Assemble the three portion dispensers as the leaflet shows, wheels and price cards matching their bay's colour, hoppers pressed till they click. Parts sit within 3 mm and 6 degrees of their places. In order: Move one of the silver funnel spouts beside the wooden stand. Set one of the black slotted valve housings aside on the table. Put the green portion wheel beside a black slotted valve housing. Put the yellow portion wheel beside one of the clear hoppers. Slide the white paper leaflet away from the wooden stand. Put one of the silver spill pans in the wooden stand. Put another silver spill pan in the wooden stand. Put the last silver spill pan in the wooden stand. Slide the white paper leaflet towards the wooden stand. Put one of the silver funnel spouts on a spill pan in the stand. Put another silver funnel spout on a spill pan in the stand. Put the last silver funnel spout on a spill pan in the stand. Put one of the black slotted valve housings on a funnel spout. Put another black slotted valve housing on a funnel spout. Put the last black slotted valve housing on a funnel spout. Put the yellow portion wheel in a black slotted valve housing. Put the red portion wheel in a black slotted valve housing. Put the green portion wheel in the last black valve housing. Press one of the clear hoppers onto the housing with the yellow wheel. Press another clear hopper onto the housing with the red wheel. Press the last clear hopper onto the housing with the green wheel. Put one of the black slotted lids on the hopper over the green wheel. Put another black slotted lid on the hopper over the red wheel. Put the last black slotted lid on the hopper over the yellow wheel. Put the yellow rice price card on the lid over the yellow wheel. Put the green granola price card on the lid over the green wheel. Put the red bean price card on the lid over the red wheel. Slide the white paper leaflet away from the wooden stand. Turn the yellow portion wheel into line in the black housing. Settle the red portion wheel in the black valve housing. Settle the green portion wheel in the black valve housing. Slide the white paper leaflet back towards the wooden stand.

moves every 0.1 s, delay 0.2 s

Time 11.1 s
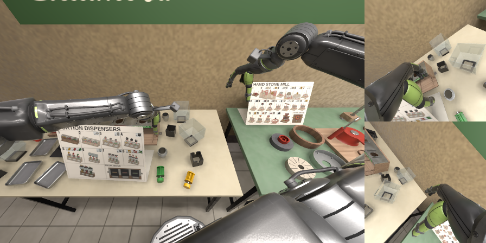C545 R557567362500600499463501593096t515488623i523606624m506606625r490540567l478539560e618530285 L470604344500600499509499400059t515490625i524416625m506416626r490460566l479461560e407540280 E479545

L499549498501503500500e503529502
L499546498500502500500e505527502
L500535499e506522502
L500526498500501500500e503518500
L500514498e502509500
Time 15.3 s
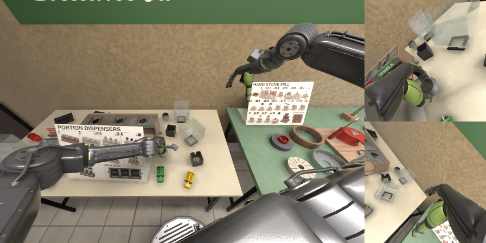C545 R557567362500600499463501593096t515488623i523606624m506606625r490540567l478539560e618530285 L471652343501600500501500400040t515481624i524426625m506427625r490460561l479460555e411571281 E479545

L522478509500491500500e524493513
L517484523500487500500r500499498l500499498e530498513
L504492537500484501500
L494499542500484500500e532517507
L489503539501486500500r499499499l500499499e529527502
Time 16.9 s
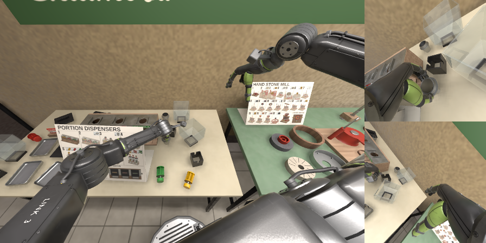C545 R557568362500600499463501593096t515488623i523606624m506606625r490540567l478539560e618530285 L474650366500600499535499406040t515481624i524426625m506427625r490458556l478458551e433581285 E479545

L500504498e504509497
L500505498e505508497
L500504499
L499504498
R499499498
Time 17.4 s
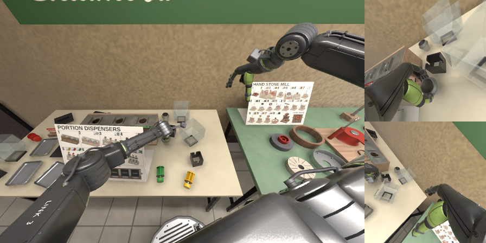C545 R557567362500600499463501593096t515488623i523606624m506606625r490540567l478539560e618530285 L474652366500600499535499406040t515481624i524426625m506427625r490458556l478458551e434584284 E479545

L499498499
hold
hold
hold
R500498498
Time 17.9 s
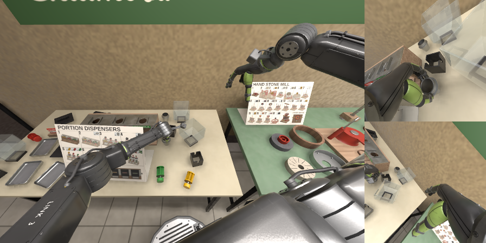C545 R557568362500600499463501593096t515488623i523606624m506606625r490540567l478539560e618530285 L474653366500600499535499406039t515481624i524426625m506427625r490458556l478458551e435584284 E479545

hold
L499499498t501488498i499505499m500506498r500499500
Lt500499500i500501500m500501500r500499500
Lt500502500i500498500m500498500r500501500
Lt500504500i500496500m500496500r500501500
Lt500508500i500491500m500490500r500501502l500501501
Lt500508500i500491500m500490500l501502503
Lt500505500i500495500r500501506l501502506
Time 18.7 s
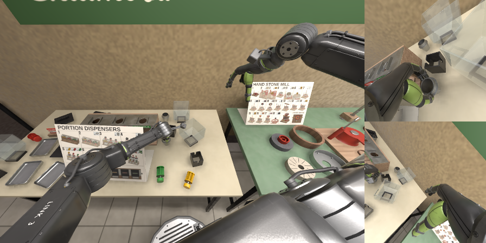C545 R557567362500600499463501593096t515488623i523606624m506606625r490540567l478539560e618530285 L474653366500600499535499406046t515485625i524423625m506424626r490459556l478458551e435584284 E479545

Lm500498500r500501504l500501504
hold
Lt500499500r500500502l500500502
hold
Lr500500502
Lr500500502l501500501
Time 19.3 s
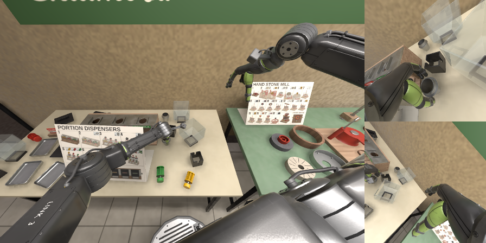C545 R557567362500600499463501593096t515488623i523606624m506606625r490540567l478539560e618530285 L473653366500600499535499406060t515491625i524416625m506416626r490460563l478460557e435584284 E479545

Lr500500502
R501502499500501500500 Lr500500502l500500501
R503507499500502499500
R506513500499504499500e502506500 Ll500501501
R509518500499505499500e502506499
R510524500499506498500e503509499
R510529499499507498500e504513499
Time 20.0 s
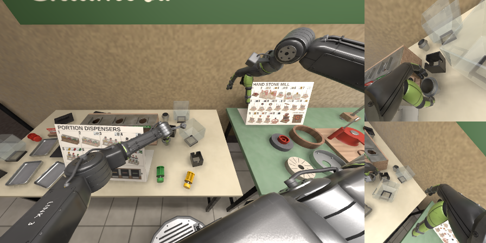C545 R559572363501600498467502594096t515488623i523606624m506606625r490540567l478539560e619533285 L474653366500600499535499406059t515490625i524416625m506416626r490460566l478461559e435584284 E479545

R510534498499507498500
R508537497499507498500
R506539495499507498500e503518501
R502541493500506498500e503521501
R497542492500504498500e502522503
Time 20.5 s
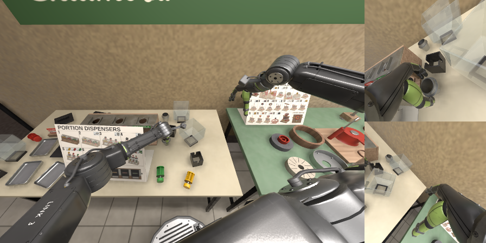C545 R564588363503600496478505597096t515488623i523606624m506606625r490540567l478539560e620538284 L474653366500600499535499406059t515490625i524416625m506416626r490460566l478461560e434584284 E479545

R493541490500503498500e501522505
R489539488501502499500e499519506
R485537487e497520507
R481534485501499501500e497520507
R479530485502498502500e497518507
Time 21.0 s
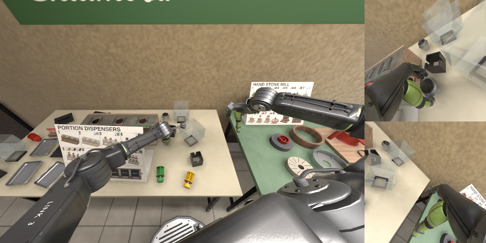C545 R563611358506600496485505599096t515488623i523606624m506606625r490540567l478539560e621549286 L473653366500600499535499406059t515490625i524416625m506416626r490460566l478461560e434584284 E479545

R479526485502498502500e496516508
R478522485501497502500e496513508
R479518485501496502500e495510508
R481515486501496502500e496507507
R485511488501497502500
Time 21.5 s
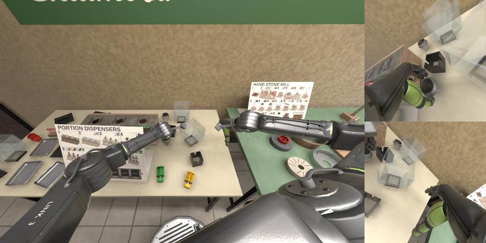C545 R552628351503600498482502598096t515488623i523606624m506606625r490540567l478539560e619558290 L474653366500600499535499406059t515490625i524416625m506416626r490460566l478461560e435585284 E479545

R487508490501498501500
R491505492501499501500
R495502495500499501500
hold
hold
